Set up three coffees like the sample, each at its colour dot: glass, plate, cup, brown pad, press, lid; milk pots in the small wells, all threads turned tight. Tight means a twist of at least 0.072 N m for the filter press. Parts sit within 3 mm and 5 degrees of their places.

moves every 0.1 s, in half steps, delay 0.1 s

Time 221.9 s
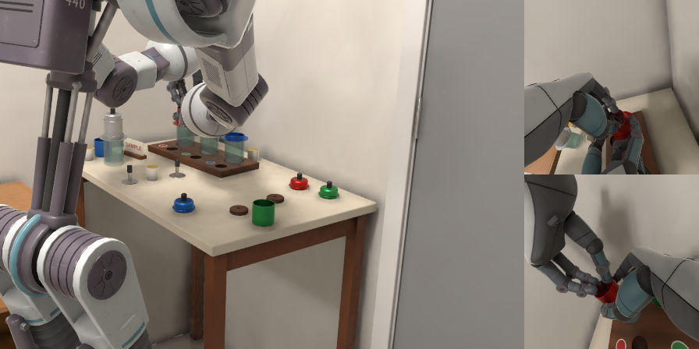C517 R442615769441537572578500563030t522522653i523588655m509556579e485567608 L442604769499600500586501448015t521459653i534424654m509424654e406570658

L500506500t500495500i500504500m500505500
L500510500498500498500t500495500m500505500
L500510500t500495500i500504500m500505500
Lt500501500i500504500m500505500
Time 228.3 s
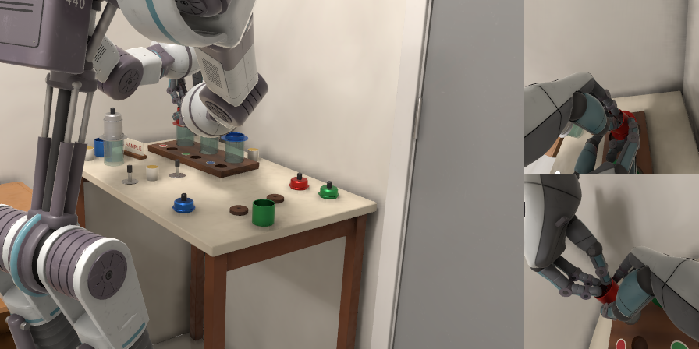C517 R442615768441537572578500563031t521521653i523588655m509556579e485566608 L442605769500600500592500462003t521454653i534431655m509430654e409566660

L502502500500512500500e478510500
L500504500500550500500i498509497e422534494
L498504498498590500500
L494504497498610498500
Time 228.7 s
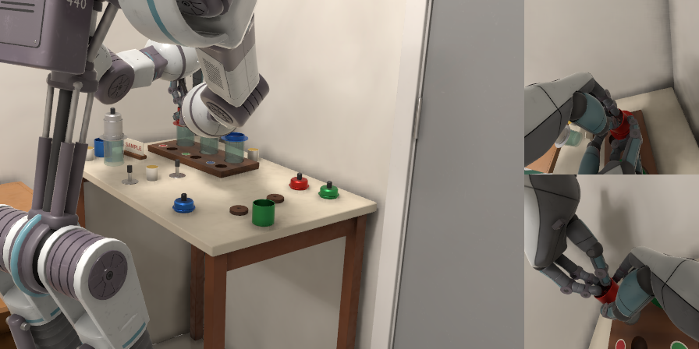C517 R442615769441537572578500563031t522521654i523588655m509556579e485567608 L443605769499600500582501443001t521452653i534431655m509430654e403568660

L496504499498616498500
L498504500498618498500
L498504502498616498500
L496504501499610496500
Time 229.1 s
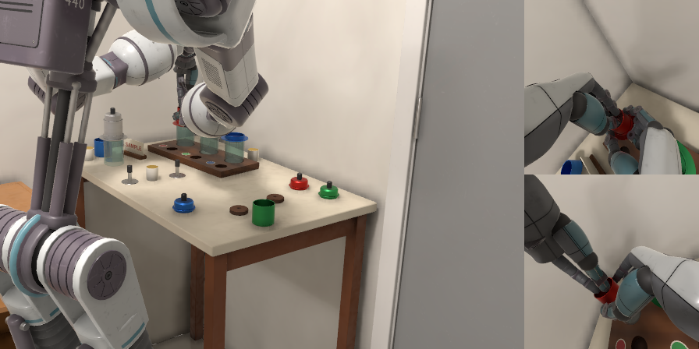C517 R442615768441537572578500563031t522521654i523588655m509556579e485567608 L442605769498600500517500401001t521452653i534431655m509430654e378576656

L495504503499604496500
L497504504499598496500
L499502504499594496500
L499504506497590495500
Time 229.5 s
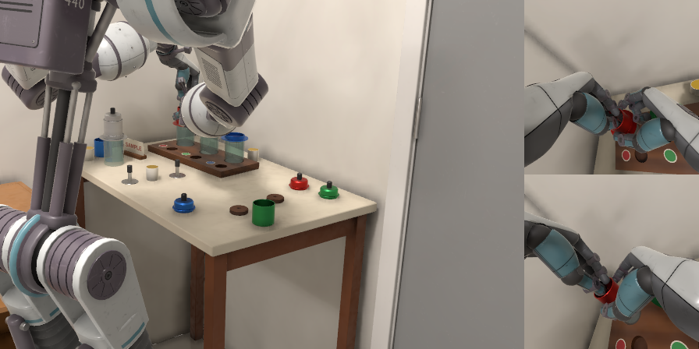C517 R442615768441537572578500563031t522521654i523588655m509556579e485567608 L441605769498600500442499418001t521453653i534431655m509431654e361571657

L499504506496590497500
L499502506498590498500
L501502506498590498500
L501504506498588500500
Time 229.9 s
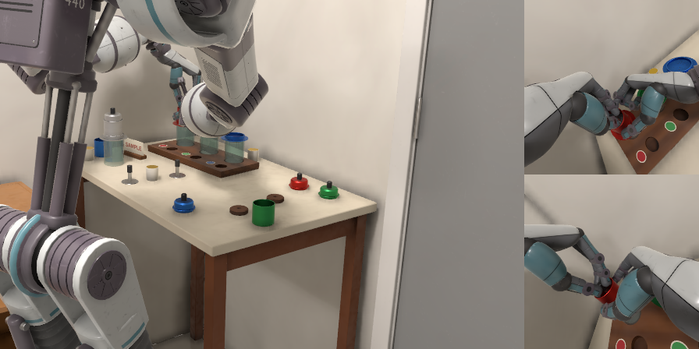C517 R442615768441537572578500563031t522521654i523588655m509556579e485567608 L441605769499600500408500460001t523453653i534431655m509432653e364564662

L503502507498582500500
L503502505498556500500
L504502503498526500500
hold
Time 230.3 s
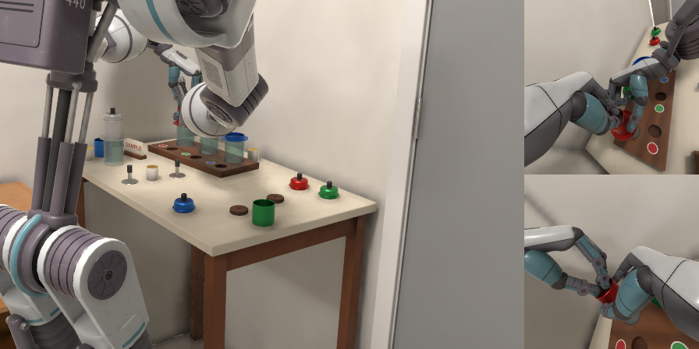C517 R443615769441537572578500563031t522521654i523588655m509556579e485566608 L441605770500600500400500506000t526452653i534430655m509434653e378551671

hold
hold
L498502500t498493498i499505499
L497502495t500499500i500501500m500501500
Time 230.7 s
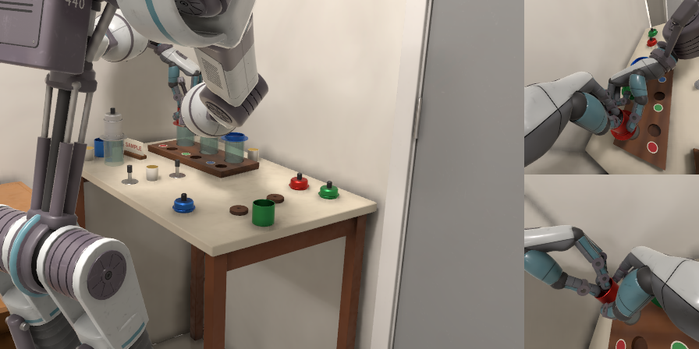C517 R442615769442537572578500563031t522521654i523588655m509556579e485567608 L441605770500600500400500507000t526452653i534430655m509434653e380550671

L497500495t500501500i500500499m500499500
L498498498500494500500i500500499
L500494498500464500500t499501500i499499500m500498500
L502488498500432500500t499501500i499499500m500498500e448582452
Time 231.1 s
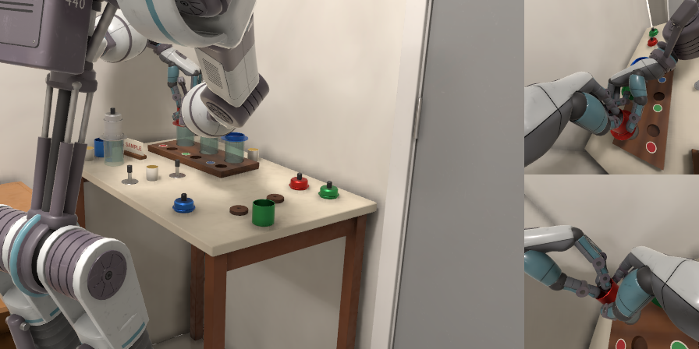C517 R442615768441537572578500563031t522520654i523587655m509556579e485567608 L441605769500600500400500503002t526453653i535428655m509433653e378551671

L501486496500412500500t500505500i499496500m500495500e467610433
Rt499516497i501488497 L502486498502404498500t498506500i500495499m500493500e507618426
L500494500502400500500t497505500i500497500m501492501e517602430
L502498500502398500500t496502500i500499500m500496501
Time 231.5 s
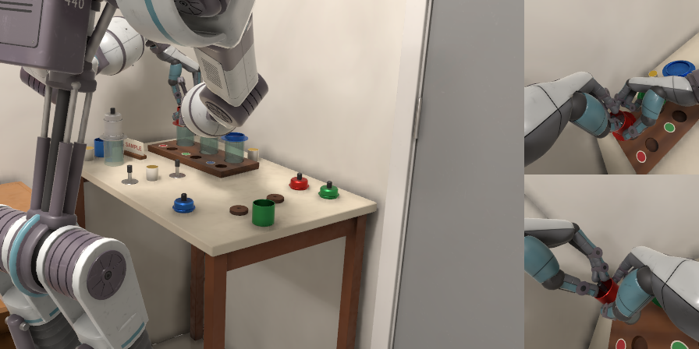C517 R442615768441537572578500563031t522521653i523587655m509556579e485567608 L441602769500600499416500446013t525459653i534424655m509427653e372569660

L502496502504398501500i500501500
L502496500504394503500
L504494501502390502500
L506494501502384502500
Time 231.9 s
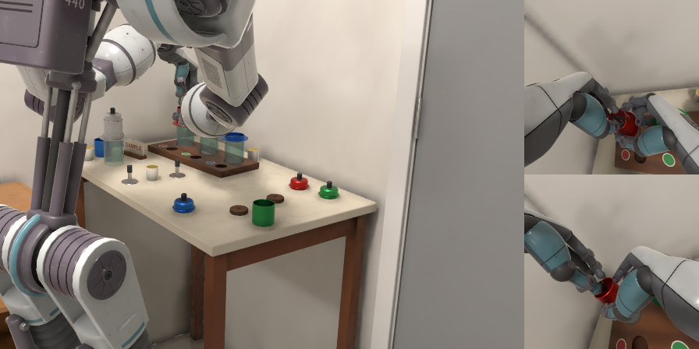C517 R442615769441537572578500563031t521521653i522588654m509556579e485567608 L441602769501600499473499404015t522460653i534424655m509424654e377582651

L508494503502380502500
L506494501503404505500
L504494501503448505500
hold
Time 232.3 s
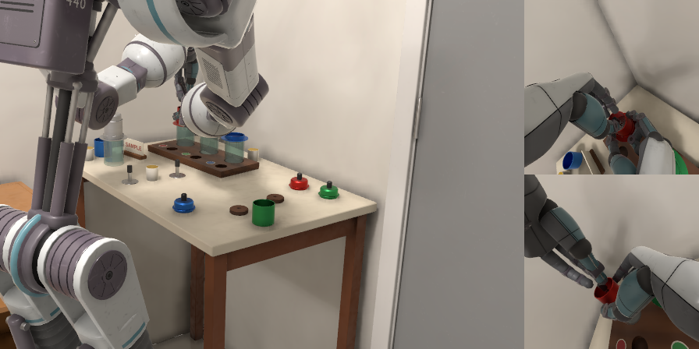C517 R442615769441537572578500563031t521521653i522588654m509556579e485567608 L442601769501600500541499409015t522460653i534425655m509424654e396583649

L496500501
L498502502500500502500
hold
Lt499505501i499492502m500504497
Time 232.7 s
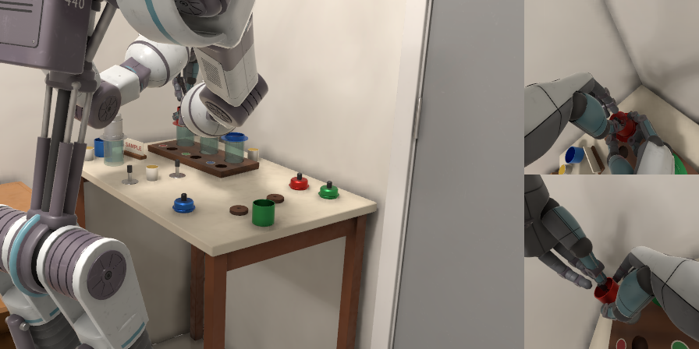C517 R442615769441537572578500563031t521521653i522588654m509556579e485567608 L442600769500600500544500410015t522460653i534425655m509424654e397582650

Lt499522503i498474503m499517483
Lt499540502i493458501m499524460
Lt500546498i489459497m499516449
Lt501534495i491471494m500506461
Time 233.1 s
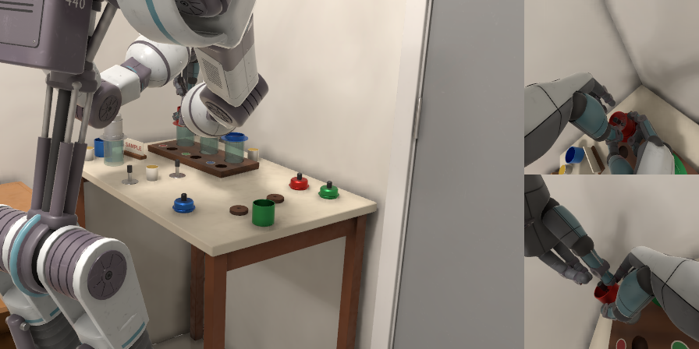C517 R442615769441537572578500563031t521521653i522588654m509556579e485567608 L442600769500600500544500410049t521488657i530391658m507446625e398582650

Li494486496m501500481
Lt500508498m501500494
Lt501507498m501498496
Lt500507498
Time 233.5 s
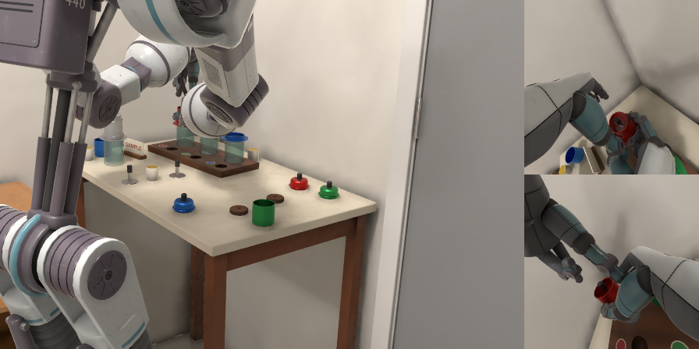C517 R442615768441537572578500563031t521521653i522588654m509556579e485567608 L442600769500600500544500410080t522510653i522371653m508447596e398582650

L500496498t499497500i500509502
L500486498500500498500t499492500i500513502
L498480498504500491500t499489500i500514501
L496482499510500479500t499489500i500511500
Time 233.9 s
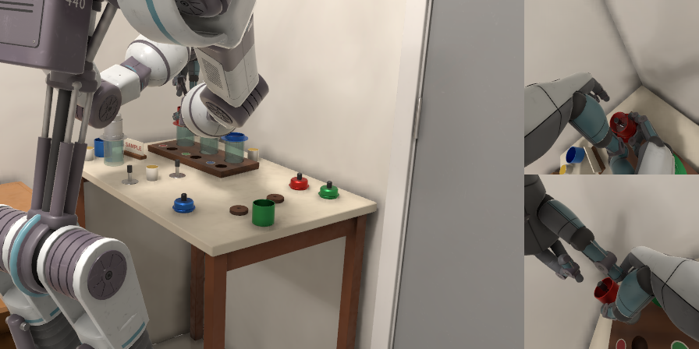C517 R442615769441537572578500563031t521521653i522588654m509556579e485567608 L442599769501600501544500410071t522505653i522381655m508445593e397582650

L492488499514500470500t500489500i500510500
L490490498516500466500t500489500i500510500
L490490498517500464500t500489500i500511500
L490492498517500464500t500489500i500511500
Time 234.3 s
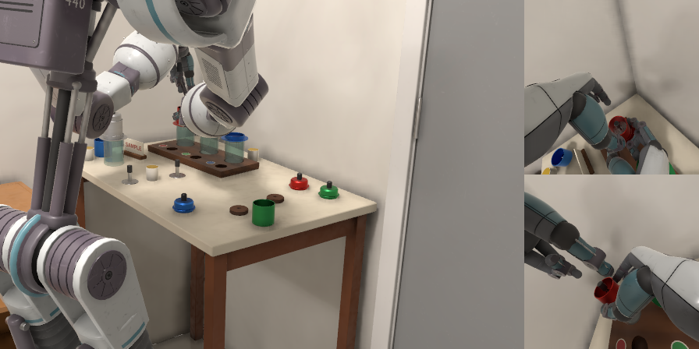C517 R442615769441537572578500563031t521521653i522588654m509556579e485567608 L441595769524596512544500410048t522489653i522396655m508445593e393590643

L490494498517500464500t500490500i500511500
L488500500517500464500t500490500i501511500
L488506500517500462500t500491500i501511500
L490510500517500462500t500491500i501511500
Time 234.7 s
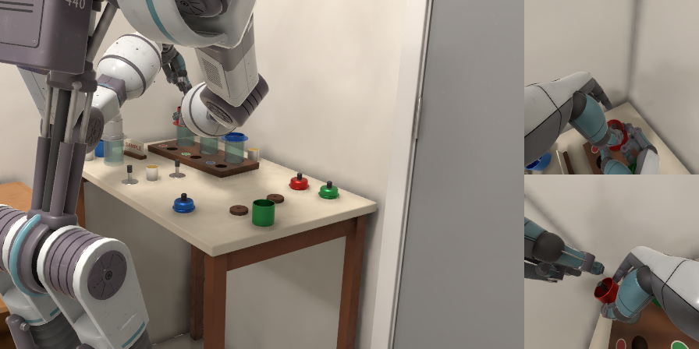C517 R442615769441537572578500563031t521521653i522588654m509556579e485567608 L440594769544587521544500410032t522479653i522408655m509445593e390595636

L492516499517500464500t500491500i500506500
L494520497519500465500t500490500i500505500
L494522497519498465500t500500499i500502500
L494520497517498464500t500497499i501508499m500500498
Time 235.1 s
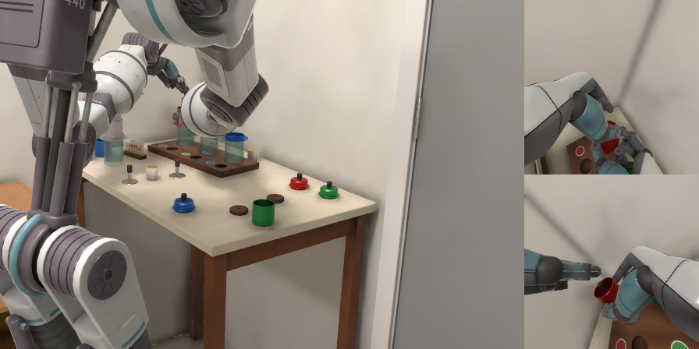C517 R442615769441537572578500563031t521521653i522588654m509556579e485567608 L439596769564571531544500410017t522468653i523417655m509445593e388603626

L496520499514500470500t500499500i500502500m500501500
L498530500m500501500
L500530502503500494500t500497501m500500501
Lt500498500i500503500
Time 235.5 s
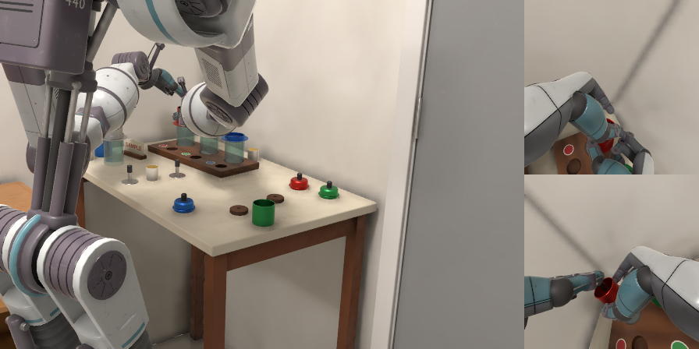C517 R442615769441537572578500563031t521521653i522588654m509556579e485567608 L439600769574557536544500410014t522467653i523420655m509446593e387607618

Lt500492498i501508498m500500497
L500500500t500499500i500499500m500499500
Lm500500501
Li499495501
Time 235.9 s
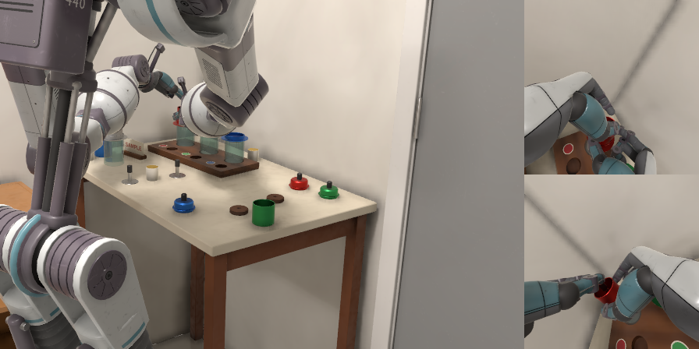C517 R442615769441537572578500563031t521521653i522588654m509556579e485567608 L439601769574557536544500410008t522463653i524423654m509445592e387608618

hold
L502506500t500497500i500503500e494500499
L504516501t500494500i501504500e486500499
L504524503t500494500i501504500e482500499
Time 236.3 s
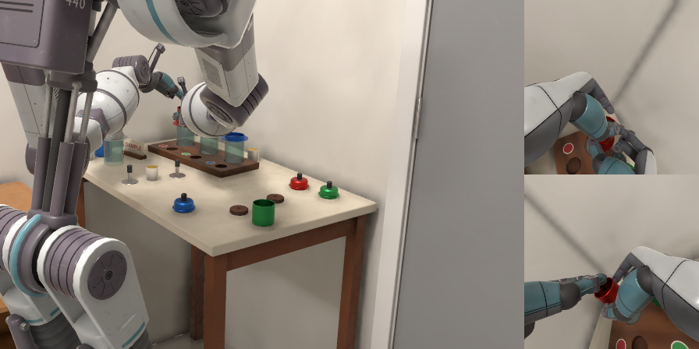C517 R442615769441537572578500563031t521521653i522588654m509556579e485567608 L439602769574557536544500410010t522463653i523421655m509446593e386608618

L502526502t500495500i501504500e488502498
L502520500t500495500i500504500e497502495
L502514500t499500500i500504500e501502496
L500506502i500504500e500500498
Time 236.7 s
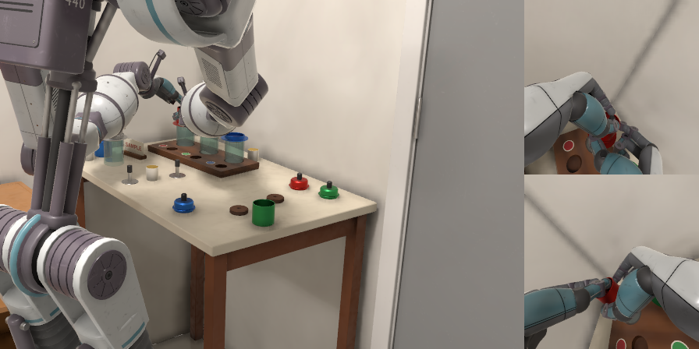C517 R442615769441537572578500563031t521521653i522588654m509556579e485566608 L440606769574557536544500410002t522458654i524426655m509446593e384608617

Lt500493498i501505499m500500499
Lt502477492i503518493m500500496
Lt503466486i505528487
L500502500t503466486i505529486m500500496
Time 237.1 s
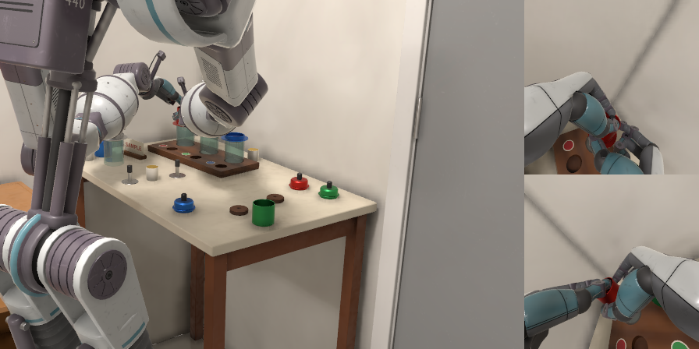C517 R442615769441537572578500563031t521521653i522588654m509556579e485566608 L440607769574557536544500410000t522456653i525429654m509446590e384608617

Lt504464484i506532484m500500496
L500500502500504500500t504464484i505533483m500500496
L499500504500514500500m500500496
L497502506500526500500m500500496
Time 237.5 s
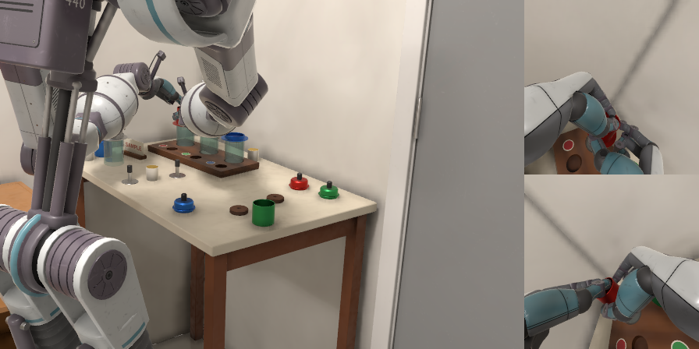C517 R442615769441537572578500563031t521521653i522588654m509556579e485566608 L440607769575557535543500410000t522456653i524429654m509446586e384608617

L495502507500534500500
L497504508500538500500m500500496
L497504508498540500500
L497504508498540500500
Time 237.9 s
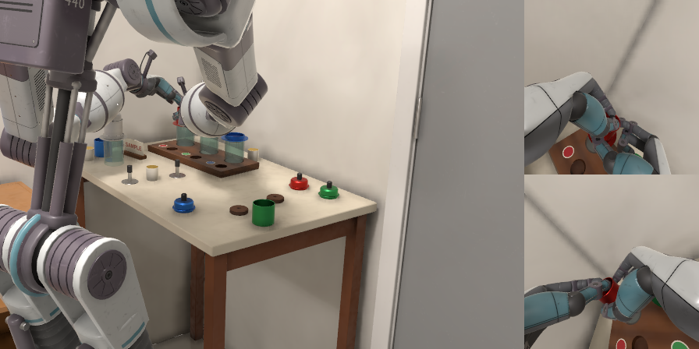C517 R442615769441537572578500563031t521521653i522588654m509556579e485566608 L440607769580557518522500402000t523456653i524430654m509445582e371602625

L498504510498540500500t503463483i506532484m500499498
L499504508500538500500
L499504508500536500500
Rt498514498 L499502506500528498500
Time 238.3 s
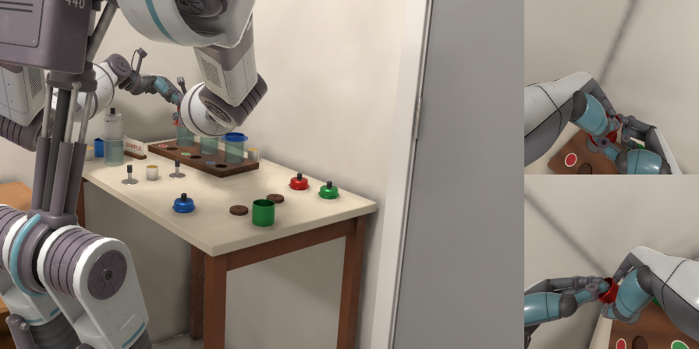C517 R442615768442537572578500563031t522521653i522588654m509556579e485566608 L440607770582557494493500400000t524457653i525430654m509444579e362592638

hold
L500502502500506500500
hold
hold
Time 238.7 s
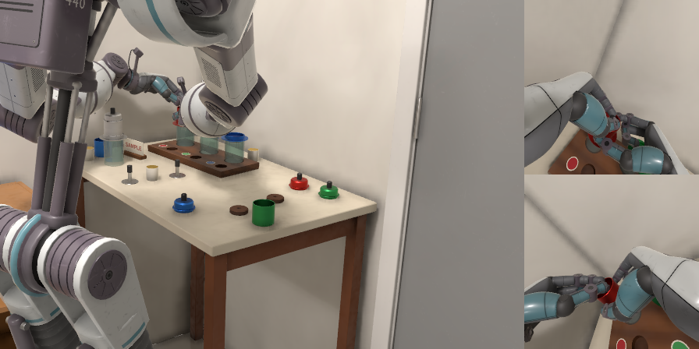C517 R442615769441537572578500563031t521521653i522588654m509556579e485566608 L440607770582557489486500401000t524457653i525430654m509444579e363590640

Rt499512498i502489498 L498500502t501469487i504526488
Rt499504500i500496500 L498498502t500488496i501510496
Rt500499500i500501500 L500496502t500501500i500499500
R504504499 L500492502
R505502497i500501500 L500486500
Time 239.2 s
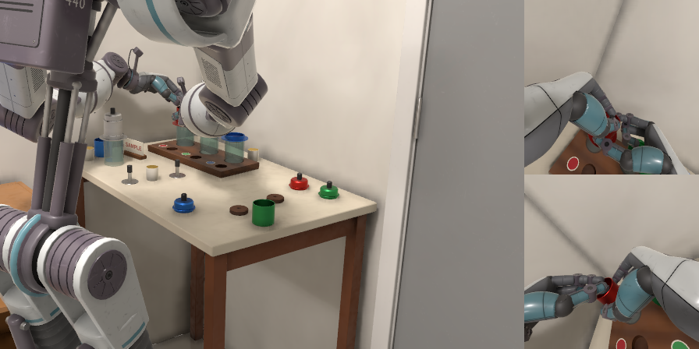C517 R442615769441537572578500563033t522519653i522589655m509556579e485566608 L440606770582557489486500401002t524458654i525428654m509444579e363589640

R507498495t500499500i500501500 L500478500t501500500i500500499
R513492486t500498500i500503500 L502472498t501502500i500498500
R521484475t500494500i499509500m500499503 L507466493500502500500t499506500i499494501m500501503
R534468459t500492500i499512500m500500507e599516469 L529460475505508507500t498505500m500500507
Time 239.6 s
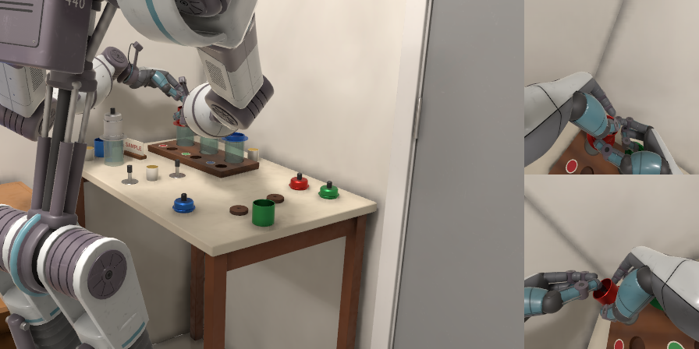C517 R444614767442537572578500563036t522518653i522591655m509556579e488568607 L440602770582556489486500401003t524460654i525427654m509444579e362589641

R545452443t500491500i499513500m500500507e625512460 L553456453510516512500t498503500i499496501m500500507
R556448427t500495500m500500507e636508447 L571472436513522517500t498500500i499498500m500499506
R562458416t500498500m500499506e629510438 L573494432513522517500m500499504
R565470412m500499506e620510430 L554516451510516512500m500500503
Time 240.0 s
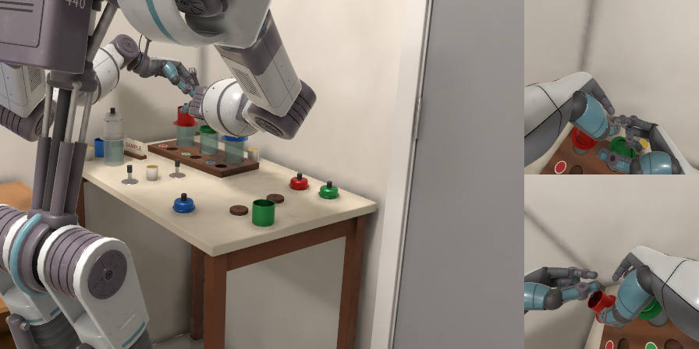C517 R453606755442537573578500562051t522509653i521605655m509555587e511570599 L450595761575565484475505403010t522463654i524422655m509445587e361589641

R565478410t500501500e613510427 L527524474505510507500m500500503
R565480408e605506424 L507520493
R565482408m500500501e589516412 Lm500500502
R568482407e576524406
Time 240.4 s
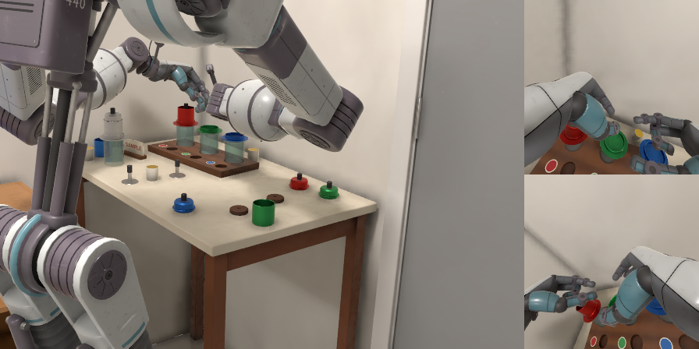C517 R467601736442537572578500562050t521509653i521606655m509555592e534572585 L456599755571569482469507405010t522463654i524422655m509444590e362590639

R568482407500498500500e576516406 Lm500501502
R570480407498496498500e585492414
R569478411495494493500e591466423
R569478411489490484500e599432435
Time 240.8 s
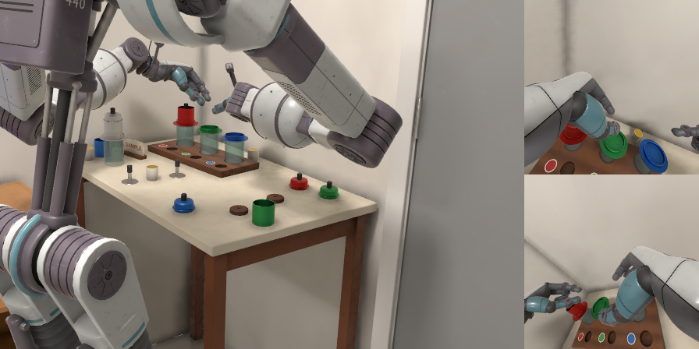C517 R482597715442540571577499564050t521510653i521606655m509554593e554573563 L456598755571568482469508405009t522463654i524422655m509445592e362590639

R567478411484484475500e606404444
R567474412481482470500e605384450
R567476411479480470500e594378450
R567474412479480470500e585376448
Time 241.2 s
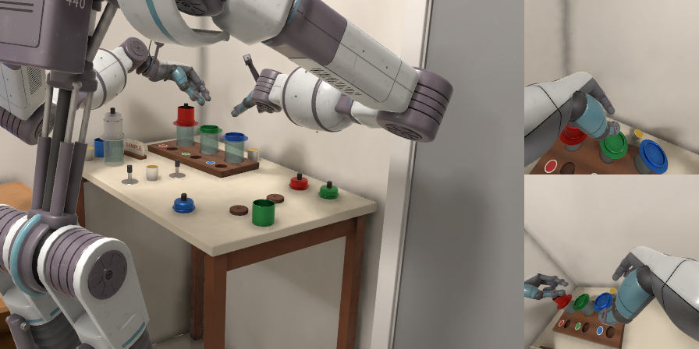C517 R496593697444558560569493572050t521510653i521606655m509554593e574553552 L456599755571568482469507405009t522463654i524422655m509446592e362590639

R569474413479480470500e573376446
R567476412477482469500e563378446
R565474412477482469500e553382445
R565474412477480469500e545386443
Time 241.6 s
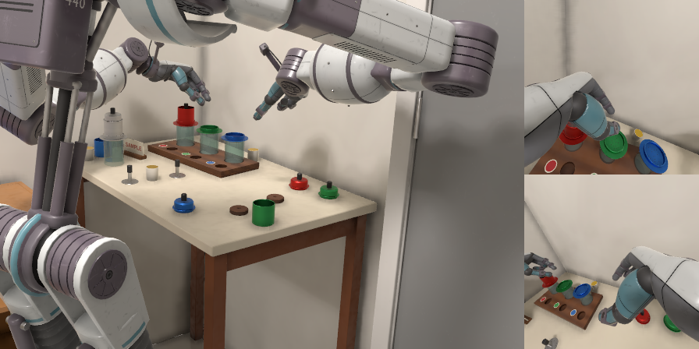C517 R509589679453576544559490580050t521510653i521606655m509554593e587531541 L456598755571568482469507405009t522463654i524422655m509446592e362590639

R565476412477480469500e537392440
R567476412479482470500e529400438
R565476412479482470500e524406437
R565478412477482469500e518416436
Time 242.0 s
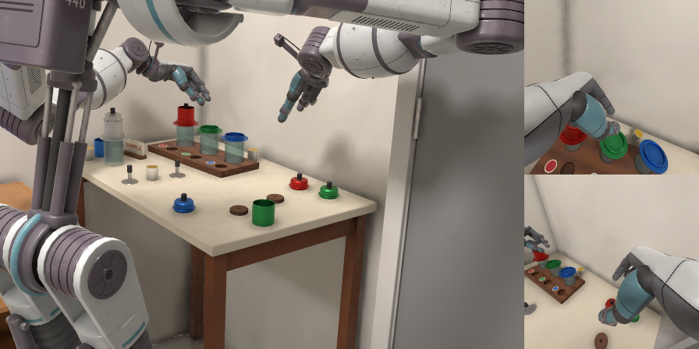C517 R521586662464588530548489587050t521510653i521606655m509554593e592516531 L456598756571568482469507405009t522463654i524422655m509446592e362590639

R565478412477482469500e512426435
R564476414477482469500e508432434
R562478414477482469500e506442432
R562480416479482470500e502454435
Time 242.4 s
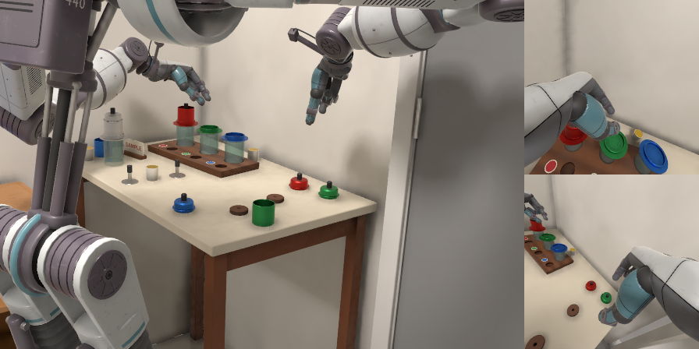C517 R535582644481597514535494593050t521510653i521606655m509554593e595502518 L456599755571568482469507405009t522463654i524422655m509446592e362590639

R557480421481484472500e499462437
R545484441484488479500
R531488463489492484500
R515498482
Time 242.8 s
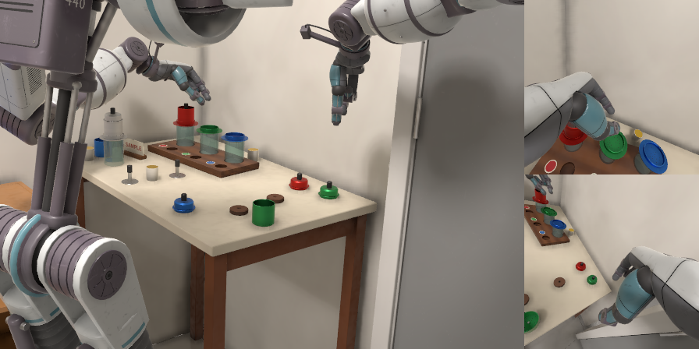C517 R546579629497600502525499597050t521510653i521606655m509554593e595494505 L456598755571568482469508405009t522463654i524422655m509446592e362590639

R505500495496498497500
R502498502
hold
hold
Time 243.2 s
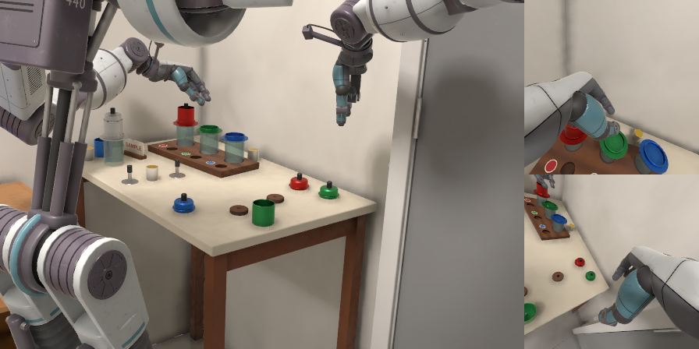C517 R547579627499600500524500597050t521510653i521606655m509554593e595494503 L456599756571568482469507405009t522463654i524422655m509446592e362590639

hold
hold
L498498498
hold
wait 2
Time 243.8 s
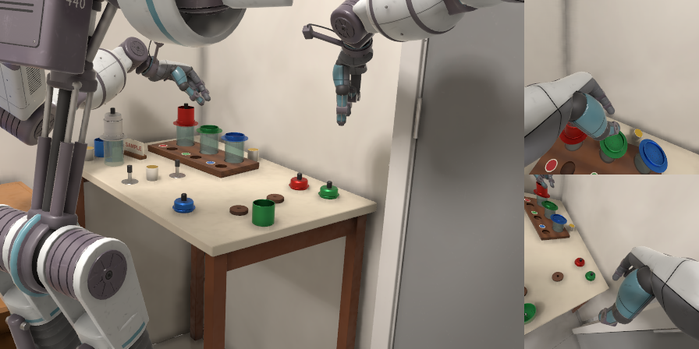C517 R547579627499600500524500597050t521510653i521606655m509554593e595494503 L455598755571568482469507405009t522463654i524422655m509446592e362590639

Li500499501
Lt500505501i500492502m499500506
Lt499520503i501478503m498494528
Lt500536502i504463501m497465553
Lt500541498i507463498m501438553
Lt501533495i505473496m502438532
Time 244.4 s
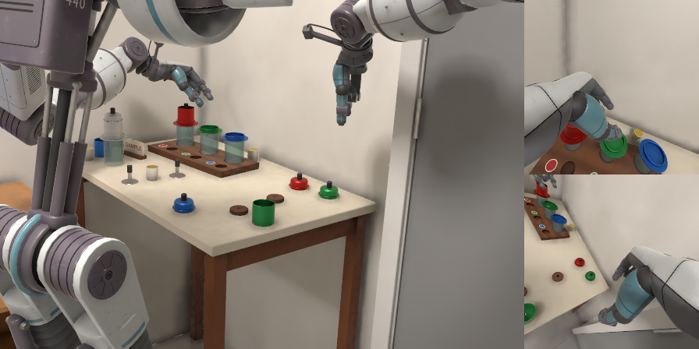C517 R547579627499600500524500597050t521510653i521606655m509554593e595494503 L455598755571568482469507405042t521481657i525400658m507439622e362590639

Li506484497m502458510
Lt500508498m501478500
Li503497499
hold
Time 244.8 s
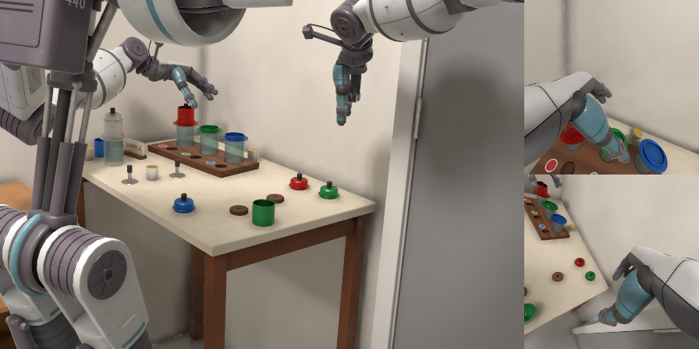C517 R547579627499600500524500597050t521510653i521606655m509554593e595494503 L455598755571568482469507405119t522513652i532370654m509375655e362590639

L500498500t500498501i501502501m500502500
L505488497502502500500t500495501i500503500m500507500
L512480490504504503500t500492501i500506500m500510500
L536486468506510509500t500490501i500509500m500511500
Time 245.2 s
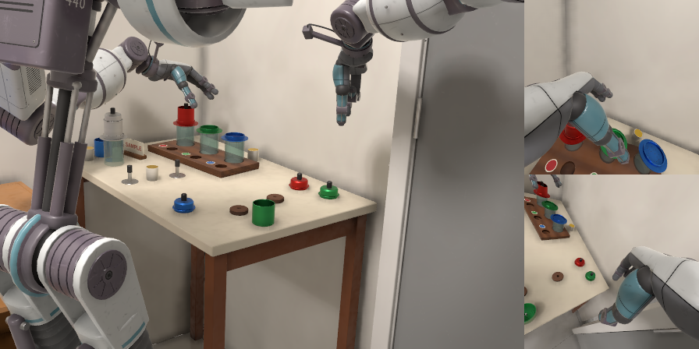C517 R547579627499600500524500597050t521510653i521606655m509554593e595494503 L456597755570569482468508406116t521511652i533375655m509375654e362590639

L559504446512518514500t500488501i500509500m500511501
L576520430515524517500i500510499m500511500
L580528427515526519500i500510500m500511500
L582530427517526519500t500498498i500504500m500505500
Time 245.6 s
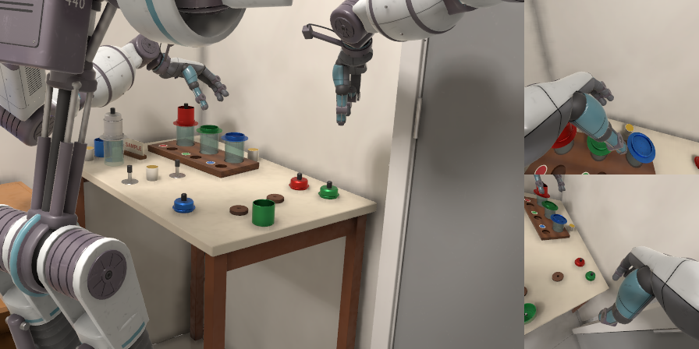C517 R547579627500600500524500597050t521510653i521606655m509554593e595494503 L465598746562576480458511410091t521498655i533386655m509387655e363591639

L580530427517526519500t500496499i500504500m500505500
L580530427515526519500t500492500i500504500
L580530427515526519500t500497500i500503500m500503500
L580530427517526519500t501485500i500509500m500509499
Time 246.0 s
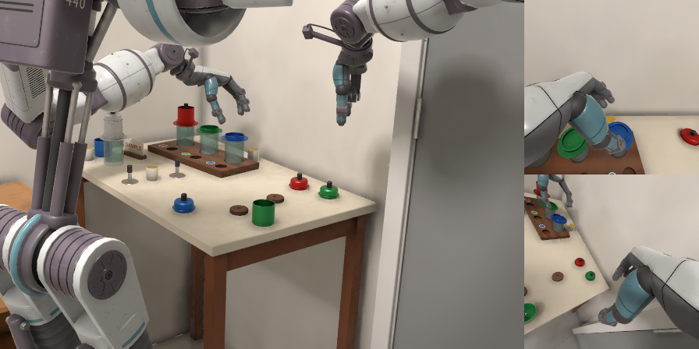C517 R547579627500600500524501597050t521510653i521606655m509554593e595494503 L481604731547586480441514421080t521494653i533393655m509394654e368592638

L581532425517526519500t500499500i500501500m501500500
L581530425517526519500t500497500i500502500m500501500
L581530425515526519500t499504500i500496500m500495501
L581530425515526519500
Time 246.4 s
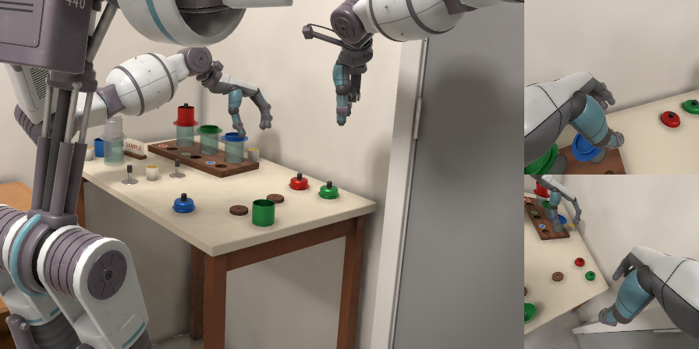C517 R547579627500600500524500597050t521510653i521606655m509554593e595494503 L499612715529594484424513436070t522487654i533397655m509397654e377593639

L580530427517526519500m500498500
L581534423517526519500
L579532425517526519500
L576530426515526519500
